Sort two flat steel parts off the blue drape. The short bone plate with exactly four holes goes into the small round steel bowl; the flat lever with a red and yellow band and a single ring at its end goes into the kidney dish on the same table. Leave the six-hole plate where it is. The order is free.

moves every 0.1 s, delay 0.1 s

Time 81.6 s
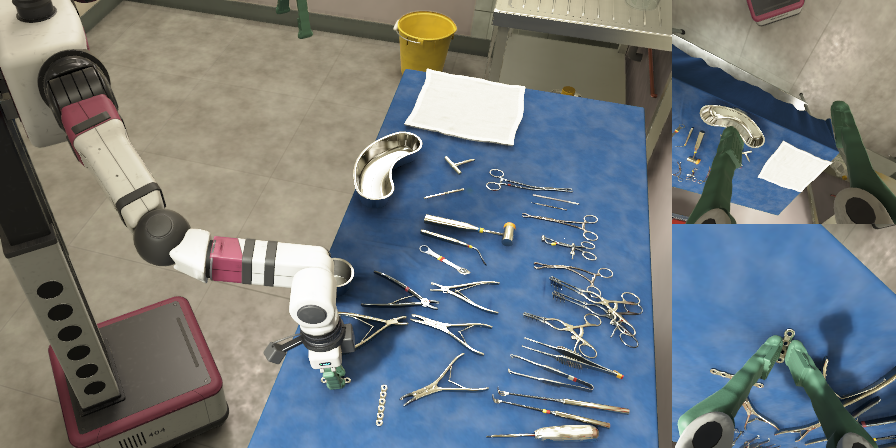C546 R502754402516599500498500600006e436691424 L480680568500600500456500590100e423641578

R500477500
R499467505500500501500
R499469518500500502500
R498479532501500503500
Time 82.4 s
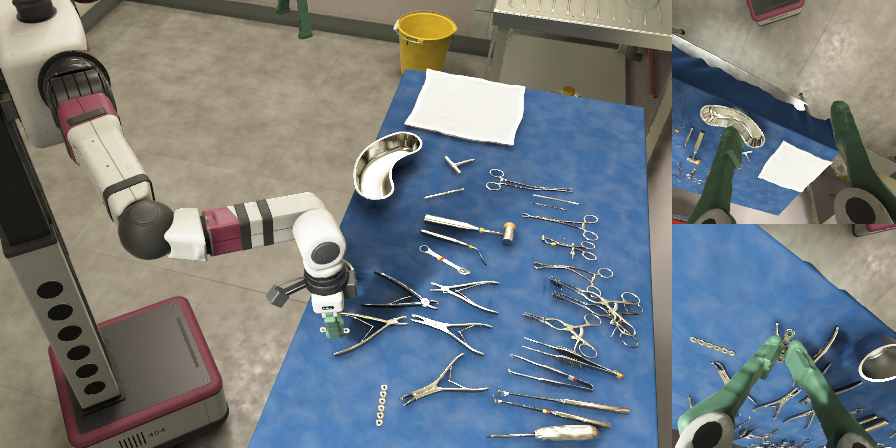C546 R501740420510599500498500600006e433683420 L480680567500600500456500590100e423641578

R499501559501499505500
R499501554501500504500
R499501541500500504500
R499501525
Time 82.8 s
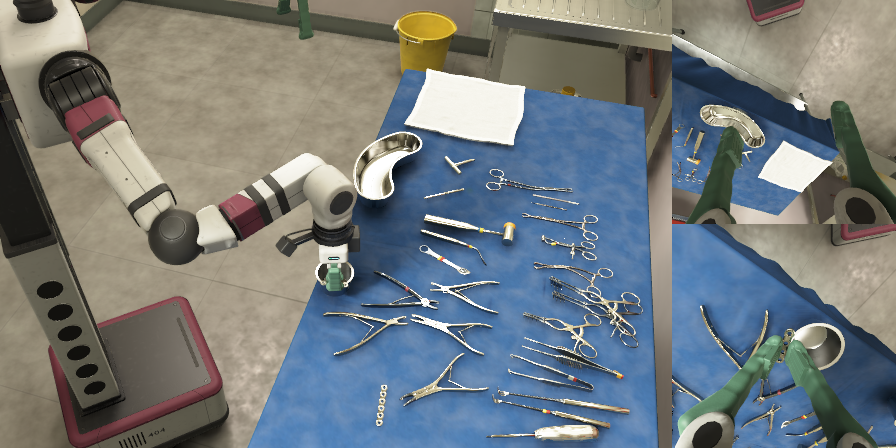C546 R501740446503600500497500600006e440696430 L480680568500600500456500590100e423641578

R500501512
R500501503501500501500
hold
hold
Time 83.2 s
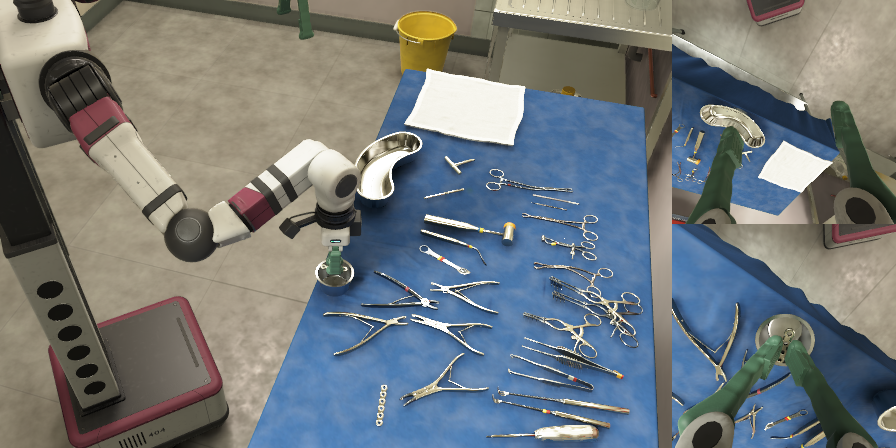C546 R501741453500600500497500600006e443701435 L480680567500600500456500590100e423640578

R499506501
R499512502
R499518501
R500520500
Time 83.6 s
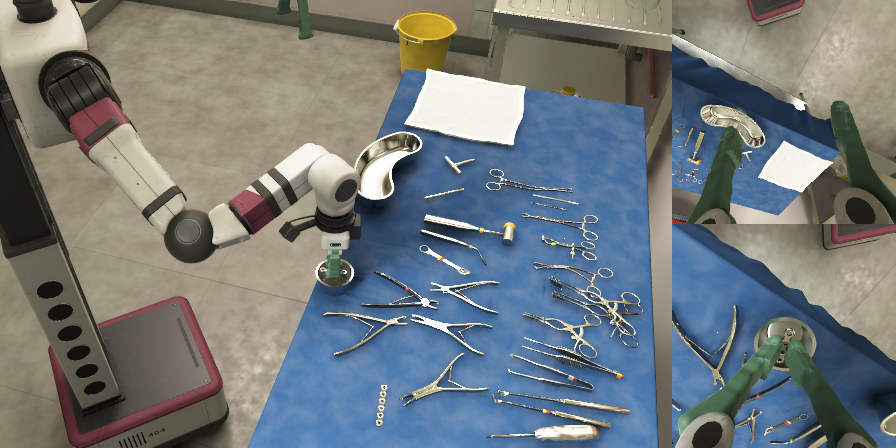C546 R501743453500600500497500600006e443703436 L480680567500600500456500590100e423640578

R500516500
R500509501500500499510
R500503500500500499507
R499500500
